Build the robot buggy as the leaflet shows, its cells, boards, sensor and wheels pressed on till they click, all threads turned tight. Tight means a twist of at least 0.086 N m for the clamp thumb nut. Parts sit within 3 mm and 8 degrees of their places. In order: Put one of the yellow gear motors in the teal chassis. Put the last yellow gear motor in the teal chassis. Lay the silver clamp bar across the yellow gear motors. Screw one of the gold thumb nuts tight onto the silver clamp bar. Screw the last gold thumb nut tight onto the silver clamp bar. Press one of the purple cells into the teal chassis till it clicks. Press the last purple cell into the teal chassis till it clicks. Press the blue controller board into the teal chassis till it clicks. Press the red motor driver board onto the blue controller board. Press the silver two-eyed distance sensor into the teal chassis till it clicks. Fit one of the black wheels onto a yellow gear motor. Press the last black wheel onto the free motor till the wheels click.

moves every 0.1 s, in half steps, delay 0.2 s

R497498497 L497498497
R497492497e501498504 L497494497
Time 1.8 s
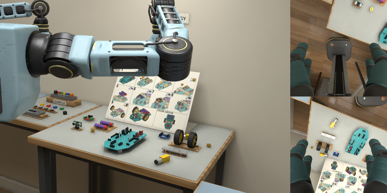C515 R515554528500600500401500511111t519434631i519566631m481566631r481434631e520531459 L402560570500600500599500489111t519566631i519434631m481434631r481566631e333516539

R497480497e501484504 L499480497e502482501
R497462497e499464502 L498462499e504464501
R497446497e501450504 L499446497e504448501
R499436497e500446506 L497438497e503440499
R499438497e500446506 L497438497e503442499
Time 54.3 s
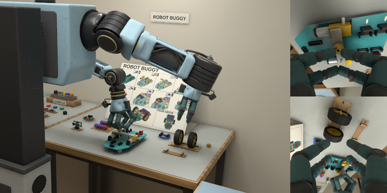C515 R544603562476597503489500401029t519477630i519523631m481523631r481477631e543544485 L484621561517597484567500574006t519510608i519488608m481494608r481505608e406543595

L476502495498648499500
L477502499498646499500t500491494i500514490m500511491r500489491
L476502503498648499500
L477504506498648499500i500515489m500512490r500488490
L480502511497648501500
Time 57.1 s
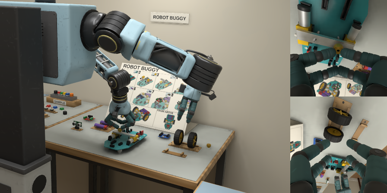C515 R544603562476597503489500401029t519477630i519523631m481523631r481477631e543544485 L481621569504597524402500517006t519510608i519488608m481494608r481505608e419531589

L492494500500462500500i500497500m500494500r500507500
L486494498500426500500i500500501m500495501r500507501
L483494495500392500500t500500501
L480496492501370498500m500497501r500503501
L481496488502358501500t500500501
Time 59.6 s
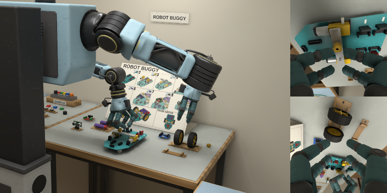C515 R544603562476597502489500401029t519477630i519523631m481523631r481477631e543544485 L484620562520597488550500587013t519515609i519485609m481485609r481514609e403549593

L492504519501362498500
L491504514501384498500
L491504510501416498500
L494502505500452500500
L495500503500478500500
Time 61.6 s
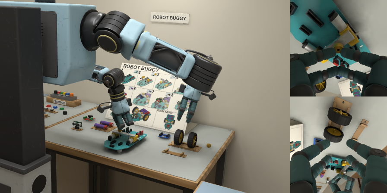C515 R544603562476597503489500401029t519477630i519523631m481523631r481477631e543544485 L485621566522597507472499596005t519510609i519488609m481495606r481504607e403555590

L492504479501646498500
L487504481501648498500
L484504485499648497500
L481504488498648499500
L478504491498648499500
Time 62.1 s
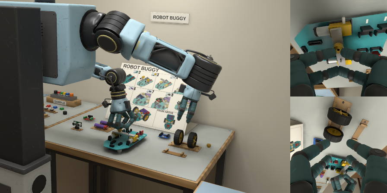C515 R544603562476597503489500401029t519477630i519523631m481523631r481477631e543544485 L484621561517597485567500574005t519510609i519488609m481495606r481504606e404549593

L476504495498648499500
L475504499498648499500
L476504503498648499500
L477504506497648501500
L480504511497648501500
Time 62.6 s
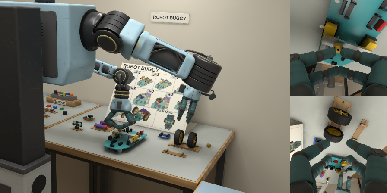C515 R544603562476597503489500401029t519477630i519523631m481523631r481477631e543544485 L479621560494597478598501479005t519510609i519488609m481495606r481504606e410546591

L483504514497648501500
L486504517497650501500
L490504520497650501500
L494504519499648502500
L498504520499648502500
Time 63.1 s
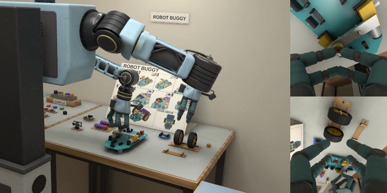C515 R544603562476597502489500401029t519477630i519523631m481523631r481477631e543544485 L475621563478597494530501405005t519510609i519488609m481495606r481504606e418542586

L502504520499648502500
L507504517499650504500
L510504514501650503500
L514504510501648503500
L515504507501644503500
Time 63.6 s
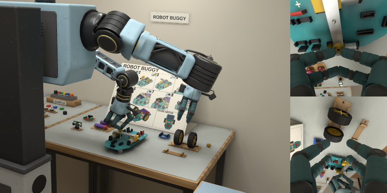C515 R544603562476597502489500401029t519477630i519523631m481523631r481477631e543544485 L477621568483597516432500427005t519510609i519488609m481495606r481504606e421537586

L513504504501628503500
L510504501501604503500
L504504499501566503500
L501504498499534502500
L498504499500514500500
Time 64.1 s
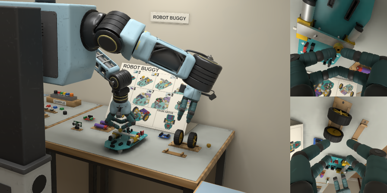C515 R544603562476597503489500401029t519477630i519523631m481523631r481477631e543544485 L481621570502597524400500508005t519510609i519488609m481495606r481504606e420531588

L496504499
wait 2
L496502499t500489492i500516487m500512490r500488489
L496500499t500499500i500499500m500499500r500499500
Lt500502500i500498500m500498500r500502500
L494498498502496501500t500505500i500495500m500496500r500504500
L492496500502474501500t500506500i500495500m500497499r500504499
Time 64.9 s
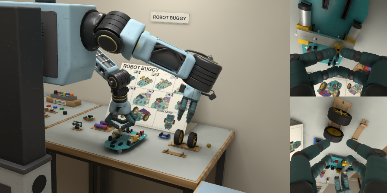C515 R544603562476597502489500401029t519477630i519523631m481523631r481477631e543544485 L481621569504597523401500517006t519510609i519488609m481494607r481505607e420530589

L490494499502446501500t500503500
L485494495500408500500t500501500i500499500m500495501r500506501
L481494492500380500500i500501500
L481496488500362500500m500496502r500505502
L481498486500356500500
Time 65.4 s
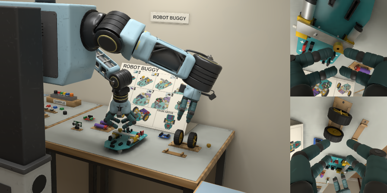C515 R544603562476597503489500401029t519477630i519523631m481523631r481477631e543544485 L480620569498597524400500491015t519515609i519483609m481490607r481510607e421531588

L483500482500354500500m500498501r500502501
L485500481502352501500
L490498478502352501500
L494498477502352501500
L499498477500352500500
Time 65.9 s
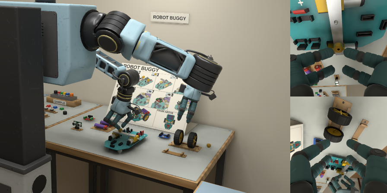C515 R544603562476597503489500401029t519477630i519523631m481523631r481477631e543544485 L476620566478597511455500411014t519515609i519485609m481486608r481514609e421537585

L505500478500352500500
L508500480500352500500e468528515
L514500483500352500500
L514500488500352500500
L518498491500352500500
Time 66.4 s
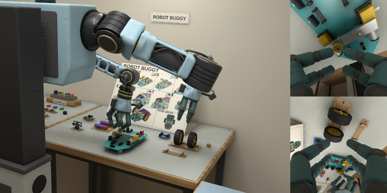C515 R544603562476597503489500401029t519477630i519523631m481523631r481477631e543544485 L477620561480597486556500417014t519515609i519485609m481485609r481515609e417542587

L518498495500352500500
L521498500500350500500
L520498504500350500500
L517500507501352498500
L513500512501352498500
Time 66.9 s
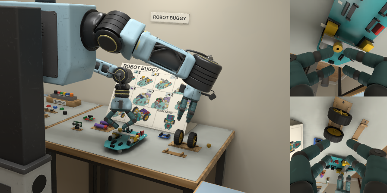C515 R544603562476597503489500401029t519477630i519523631m481523631r481477631e543544485 L481620559502597477600501509014t519515609i519485609m481485609r481515609e409545592

L510500516501352498500
L509498519499350497500
L504498520499350497500
L500500521499350497500
L494502521501354498500
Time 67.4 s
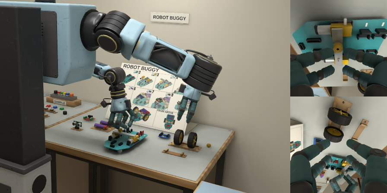C515 R544603562476597502489500401029t519477630i519523631m481523631r481477631e543544485 L485620563521597491540499592014t519515609i519485609m481485609r481515609e403548594

L491504516500372500500
L490504512501398498500
L491504508500434500500
hold
hold
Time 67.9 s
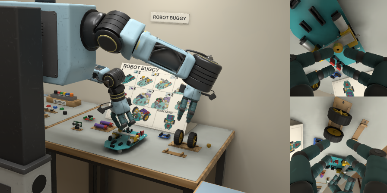C515 R544603562476597502489500401029t519477630i519523631m481523631r481477631e543544485 L484621567520597513448500585014t519515609i519485609m481485609r481515609e403555589

hold
hold
hold
L499498497501504498500t500495500i500505500m500504501r500495500
L499498497501506498500
L499498497500508500500t500495500i500505500m500505500r500495500
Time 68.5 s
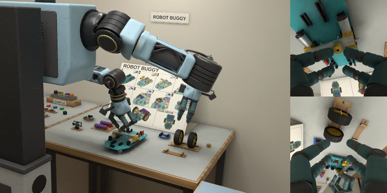C515 R544603562476597503489500401029t519477630i519523631m481523631r481477631e543544485 L484621568518597515436500577014t519515609i519485609m481485609r481515609e404556588

L498498499500508500500t500495500i500505500m500505500r500495500
L498500499500508500500t500495500i500501500m500505500r500495500
L498500499500512500500t500500499m500505500r500495500
L501504496500532500500t500498498i500502498m500501500r500499500
L503504490500558500500t500492493i500514490m500510492r500491492
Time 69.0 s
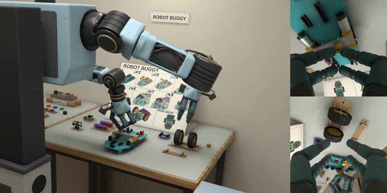C515 R544603562476597503489500401029t519477630i519523631m481523631r481477631e543544485 L484621567519597514440500580005t519510611i519488611m481492609r481507609e404556589

L502504486500592500500t500485487i500522479m500518480r500482481
L501504482500620500500t500481481i500526470m500522472r500478472
L500504479501636498500r500479475
L496504478501644498500m500520476
L492504479501646498500r500480477
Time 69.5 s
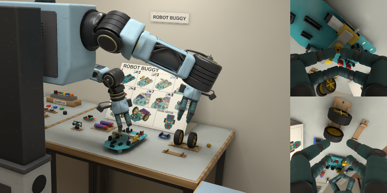C515 R544603562476597503489500401029t519477630i519523631m481523631r481477631e543544485 L485621565523597502491500600005t519510609i519488610m481495606r481504606e403553591

L487504481501648498500
L484504483500648500500
L481504488498648499500
L478504491498648499500
L476504495498648499500
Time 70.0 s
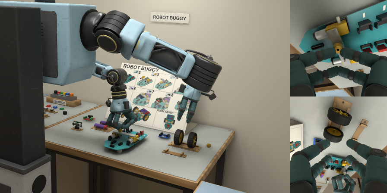C515 R544603562476597503489500401029t519477630i519523631m481523631r481477631e543544485 L484621560515597483575500566005t519510609i519488610m481495606r481504606e405547593

L475504499498648499500
L476504503498648499500
L477504507498648499500
L480504511497648501500
L483504514497648501500
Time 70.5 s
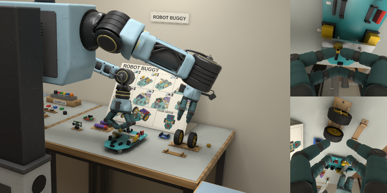C515 R544603562476597503489500401029t519477630i519523631m481523631r481477631e543544485 L479621560492597478595501468005t519510609i519488610m481495606r481504606e412544590

L486504517499648502500
L490504518499648502500
L494504521499648502500
L498504520499648502500
L502504520499648502500
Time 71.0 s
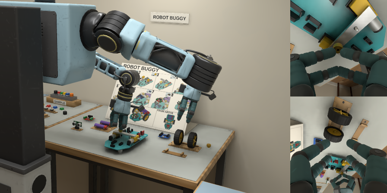C515 R544603562476597502489500401029t519477630i519523631m481523631r481477631e543544485 L476621564477597499509501400005t519510609i519488610m481495606r481504606e419540586

L507504517499648502500
L512504514501648503500
L515504511501650503500
L517504507501646503500
L513504504501628503500
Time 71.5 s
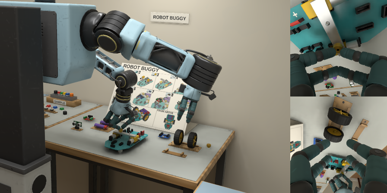C515 R544603562476597502489500401029t519477630i519523631m481523631r481477631e543544485 L477621568485597518425501434005t519510609i519488610m481495606r481504606e421535586

L510504501501602503500
L504504499501566503500
L501504498
hold
hold
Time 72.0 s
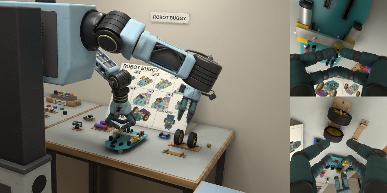C515 R544603562476597503489500401029t519477630i519523631m481523631r481477631e543544485 L481621569503597524401500511005t519510609i519488610m481495606r481504606e420530588

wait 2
L494502498t500489491i500517486m500512489r500488489
L494500498t500499500i500499500m500499500r500499500
L496498499t500502500i500498500m500498500r500502500
L496498499500496500500t500505500i500495500m500496500r500504500
L494496498501474498500t500506500i500494500m500494500r500507500
L490496497501446498500t500504500i500497500m500494501r500507501
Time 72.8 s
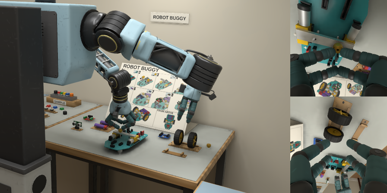C515 R544603562476597502489500401029t519477630i519523631m481523631r481477631e543544485 L481621569504597524401500517006t519510609i519488609m481493607r481505607e420530588

L485494495500410500500i500501500r500506502
L481494492500382500500m500497502r500504502
L480496490500362500500m500498501
L481498486502354501500
L484498483502352501500
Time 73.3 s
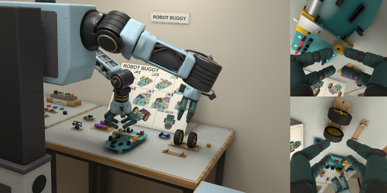C515 R544603562476597503489500401029t519477630i519523631m481523631r481477631e543544485 L479620569494597523404500474015t519515609i519484609m481487608r481513608e421532587

L488498479502352501500r500501500
L490498478500352500500
L494500477500352500500
L498500479500352500500
L505500478500352500500
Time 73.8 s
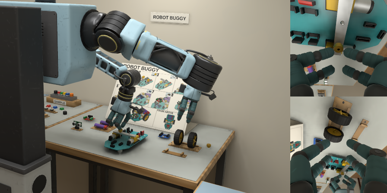C515 R544603562476597503489500401029t519477630i519523631m481523631r481477631e543544485 L476620566477597509465500406014t519515609i519485609m481485609r481515609e422537585

L510498480500352500500e470526516
L514500483500352500500
L514500488500352500500
L518500491500352500500
L518498495500352500500
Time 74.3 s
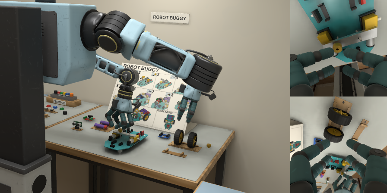C515 R544603562476597503489500401029t519477630i519523631m481523631r481477631e543544485 L477620561481597484565500424014t519515609i519485609m481485609r481515609e416542588

L519498500500352500500
L519498506500352500500
L518498510501352498500
L515498513499352497500
L510498516499352497500
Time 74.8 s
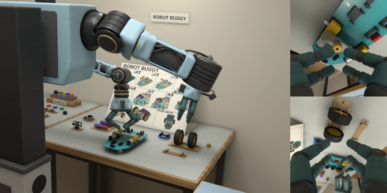C515 R544603562476597503489500401029t519477630i519523631m481523631r481477631e543544485 L483620560507597478595500530014t519515609i519485609m481485609r481515609e408545592

L507498519499350497500
L502500520500350500500
L500502521500350500500
L494504519501354498500
L493504517501372498500
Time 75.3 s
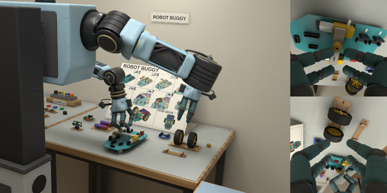C515 R544603562476597502489500401029t519477630i519523631m481523631r481477631e543544485 L486620564523597496520500598014t519515609i519485609m481485609r481515609e404548593

L490504514501396498500
L491502508501434498500
hold
hold
hold
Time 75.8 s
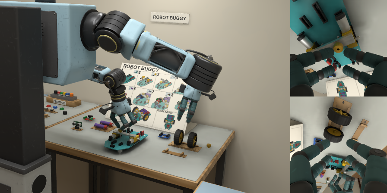C515 R544603562476597502489500401029t519477630i519523631m481523631r481477631e543544485 L485621567519597514440500580014t519515609i519485609m481485609r481515609e405554589

hold
L499498497500500500500
L499498497500502500500t500495500i500505500m500505500r500495500
L499500497500504500500
L498500499500506500500t500495500i500505500m500505500r500495500
L498500499500508500500t500495500i500505500m500505500r500495500
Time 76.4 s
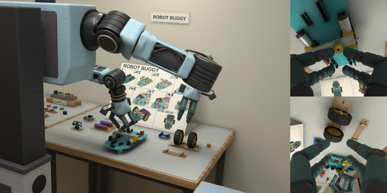C515 R544603562476597503489500401029t519477630i519523631m481523631r481477631e543544485 L485621568518597516436500577010t519513609i519487610m481487609r481513609e405555589

L498500499500510500500t500500499i500506499m500505500r500495500
L498500499500510500500t500500499i500501499m500505500r500495500
L499502497500516500500t500495496i500506495m500504497r500496497
L499504496500530500500t500487490i500516486m500514487r500486487
L502504492501552498500t500482483i500523474m500520475r500480475
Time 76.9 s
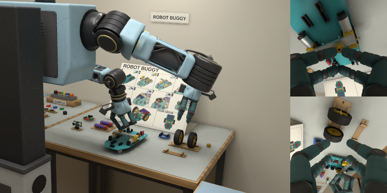C515 R544603562476597503489500401029t519477630i519523631m481523631r481477631e543544485 L485621567519597514441500581006t519512610i519490610m481493609r481507609e405554589

L504506489501574498500t500480480i500526469m500521473r500479473
L502508486500590500500i500525470m500520476r500480476
L502508486500596500500
L500508485500600500500r500480478
L498506485501600498500
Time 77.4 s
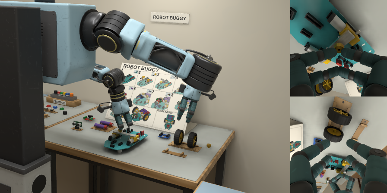C515 R544603562476597503489500401029t519477630i519523631m481523631r481477631e543544485 L486621565523597504481500598005t519511609i519489609m481496606r481505606e404552591

L496506486501602498500
L493506487501602498500
L491506487501602498500
L489506488499600497500
L488506490498600499500
